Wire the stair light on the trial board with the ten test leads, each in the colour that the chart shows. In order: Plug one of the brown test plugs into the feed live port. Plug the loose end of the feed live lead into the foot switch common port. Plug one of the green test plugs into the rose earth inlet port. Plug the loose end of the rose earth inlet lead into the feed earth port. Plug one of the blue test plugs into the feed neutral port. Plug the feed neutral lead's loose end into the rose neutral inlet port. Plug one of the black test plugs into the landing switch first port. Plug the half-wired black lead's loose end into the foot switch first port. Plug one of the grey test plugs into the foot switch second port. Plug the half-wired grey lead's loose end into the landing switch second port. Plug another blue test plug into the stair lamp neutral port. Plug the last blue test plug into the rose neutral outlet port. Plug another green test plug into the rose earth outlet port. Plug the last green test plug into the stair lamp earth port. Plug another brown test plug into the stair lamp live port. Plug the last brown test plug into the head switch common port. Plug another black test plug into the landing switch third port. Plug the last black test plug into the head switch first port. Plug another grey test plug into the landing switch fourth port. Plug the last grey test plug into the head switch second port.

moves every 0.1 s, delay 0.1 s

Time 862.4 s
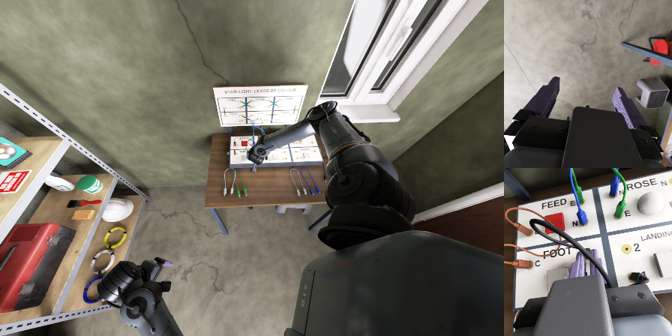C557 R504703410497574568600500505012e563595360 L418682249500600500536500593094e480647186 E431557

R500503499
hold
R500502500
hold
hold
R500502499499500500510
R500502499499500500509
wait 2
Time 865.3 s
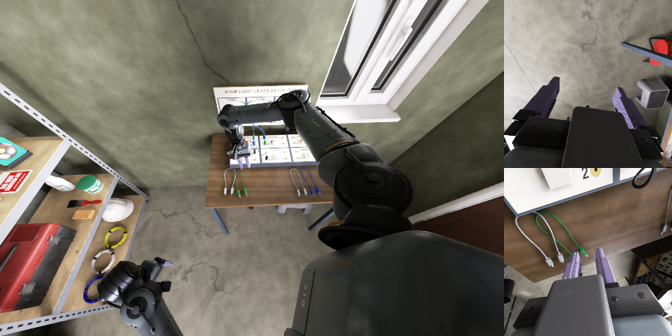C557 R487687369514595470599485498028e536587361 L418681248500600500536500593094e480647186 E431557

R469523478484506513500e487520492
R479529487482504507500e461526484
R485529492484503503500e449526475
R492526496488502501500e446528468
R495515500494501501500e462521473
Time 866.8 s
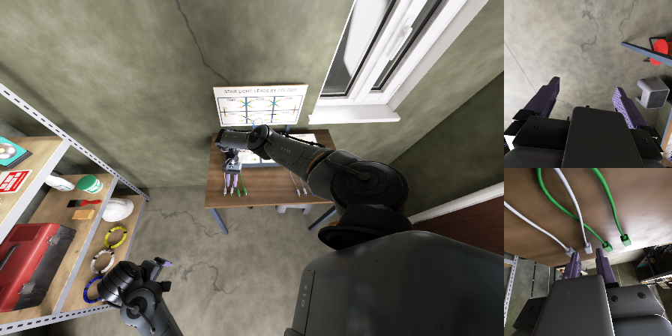C557 R472710354495580441600500491028e511608344 L418681248500600500536500593094e480647186 E431557

R500510493e504505499
R500506496e505501502
Re502500501
hold
R500500500500500501472
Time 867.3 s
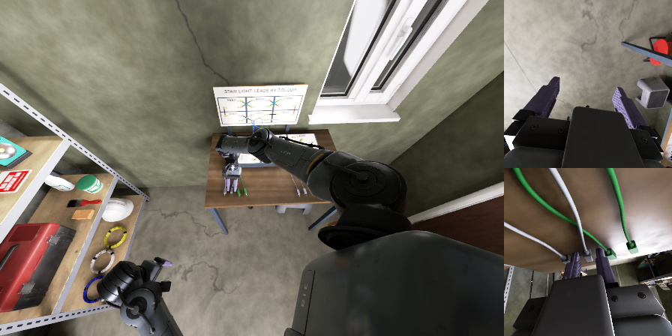C557 R472714352495580441600500491028e511609343 L418681248500600500536500593094e480647186 E431557

hold
hold
hold
hold
hold
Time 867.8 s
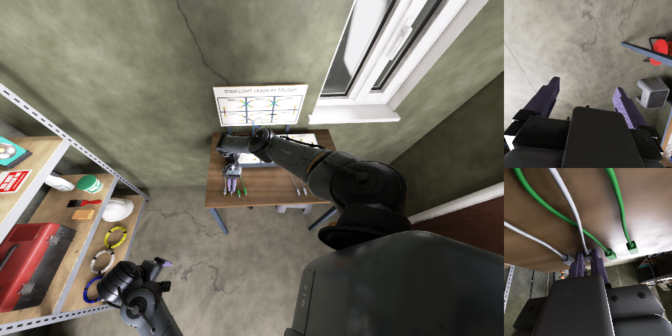C557 R472714352494580441600501491012e512609344 L418681248500600500536500593094e480647186 E431557

hold
hold
R500488500501500500500
R500475500501499500500
R502466504504495503500
R503464504507491507500
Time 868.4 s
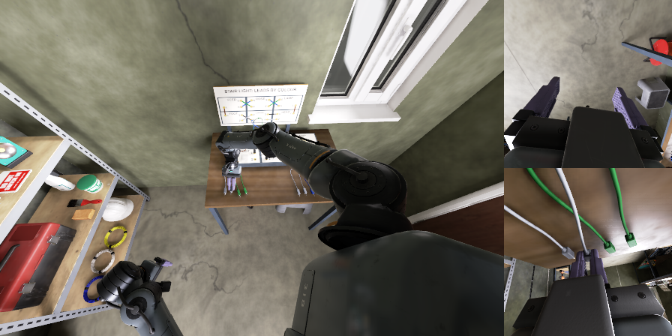C557 R472705352495582443600502495012e522603352 L418681248500600500536500593094e480647186 E431557

R505463505511488511500
R505464505513485515500
R505466506515484517500
R505467505515485517500
R506468505516485516500
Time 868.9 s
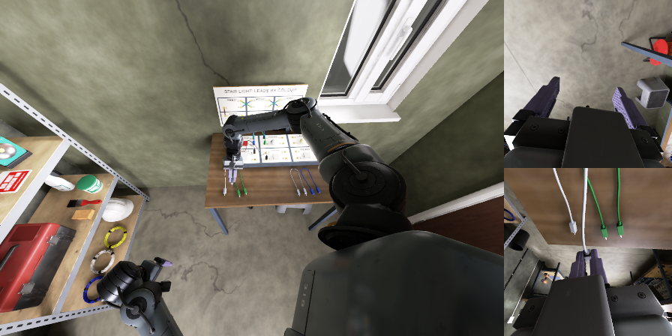C557 R475687355485591462595524521012e550587363 L418681248500600500536500593094e480647186 E431557

R506468505517485516500
R506467506518485515500
R506466506519486514500
R506465507520486512500
R508466507520485511500
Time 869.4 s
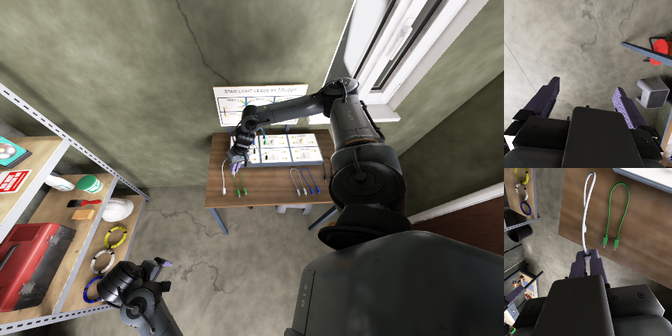C557 R478669359466593488575535557012e572573362 L418681248500600500536500593094e480647186 E431557

R510466509521485509500
R515468511521485508500
R523470515521484507500e540476482
R532474518520483506500
R538479520518484507500
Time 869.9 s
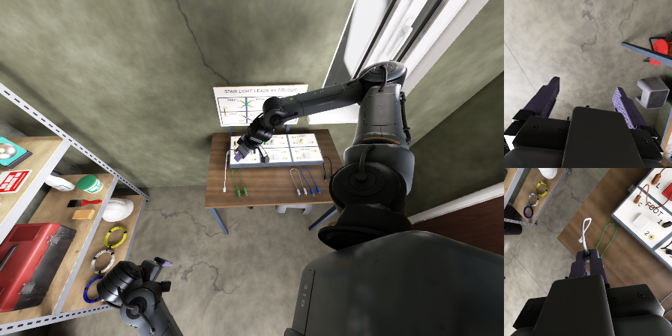C557 R487651365451587512549515586012e593560353 L418681248500600500536500593094e480647186 E431557

R541485521515486508500
R533490516511490507500
R522494511507494504500
R509497505503497502500
R502499502
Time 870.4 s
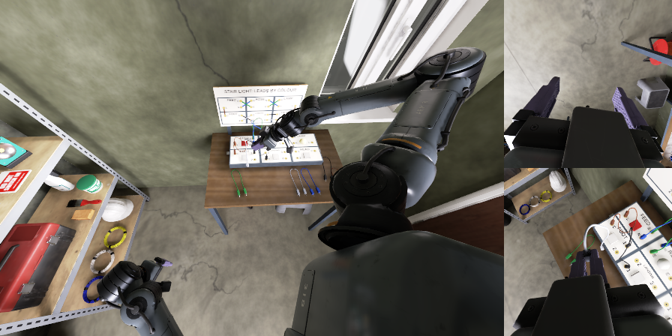C557 R504645374439577519530500595012e607550341 L418682248500600500536500593094e480647186 E431557

hold
hold
hold
hold
hold
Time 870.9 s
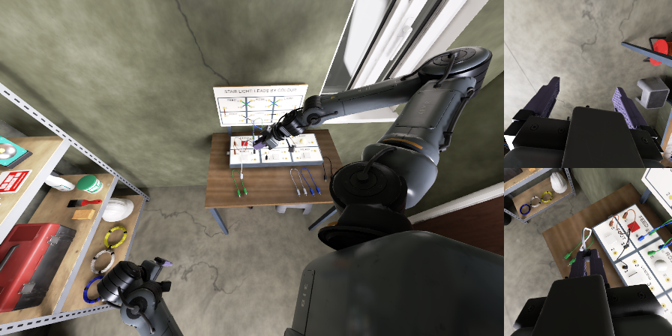C557 R504645374439577519530500595012e607550341 L418681248500600500536500593094e480647186 E431557

hold
hold
hold
hold
hold
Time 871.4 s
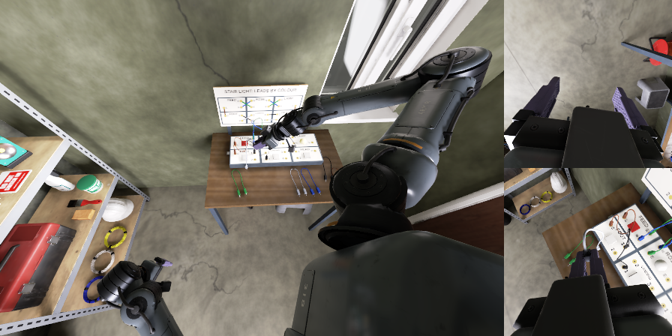C557 R504645374439577519530500595012e607550341 L418681248500600500536500593094e480647186 E431557

hold
hold
hold
hold
hold
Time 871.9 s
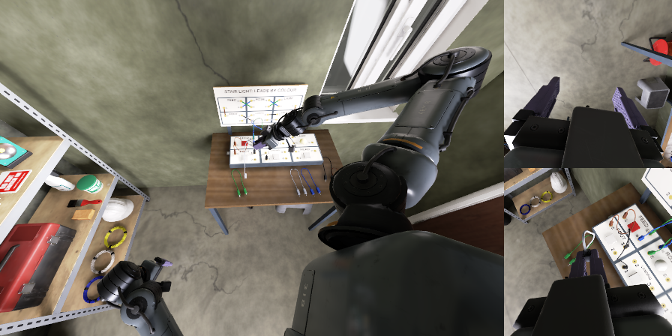C557 R504645374439577519530500595012e607550341 L418681248500600500536500593094e480647186 E431557

hold
hold
hold
hold
hold
